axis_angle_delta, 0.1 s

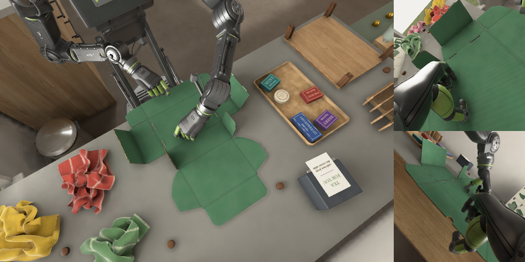R 289 -20 11, 31 12 -94, 88 34 33, 30, tips 16 16 107, 16 78 108, 6 44 74, -10 40 66, -22 39 60. L 490 -10 -1, 0 0 -100, -2 100 0, 29, tips 16 -17 106, 16 -79 107, 6 -43 74, -10 -40 66, -21 -39 60. Base. Camera 795 -122 741, -36 16 -92, 53 84 -6

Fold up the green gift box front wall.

right position: 0.1 0.0 0.0; rotation: -0.28 0.77 0.58 0.1; gripper: 3.0; thumb: 0.0 0.0 0.0; index: 0.0 0.0 0.0; middle: 0.0 0.0 -0.1; ring: 0.0 0.0 0.0; little: 0.0 0.0 0.0
left position: -0.2 0.4 -1.2; rotation: 0.59 0.81 -0.04 0.6; gripper: 3.1; thumb: -0.1 0.3 0.1; index: 0.0 0.2 0.2; middle: 0.0 0.0 0.0; ring: 0.0 0.0 -0.1; little: 0.0 0.0 0.0
base: 0.0 0.0 0.0
